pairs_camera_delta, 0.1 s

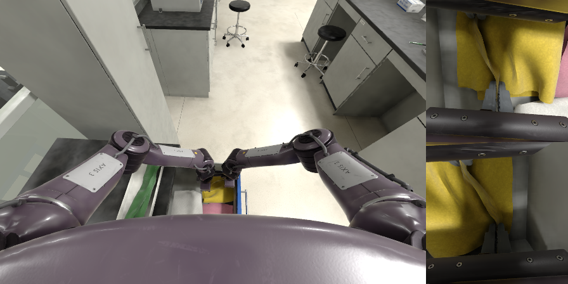R 80 206 879, 0 41 91, 4 -91 41, 2. L -34 232 862, 0 53 85, -4 85 -53, 4. Base. Head 0 58. Camera 1532, 0 -53 -85

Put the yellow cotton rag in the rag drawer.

R: position x=+1 y=-2 z=+3 rotation rx=+1.5 ry=+0.0 rz=+0.0 grip=-1 | L: position x=-1 y=-2 z=+3 rotation rx=+0.1 ry=+0.0 rz=+0.0 grip=-2 | base forward=+0 left=+0 turn_left=+0.0
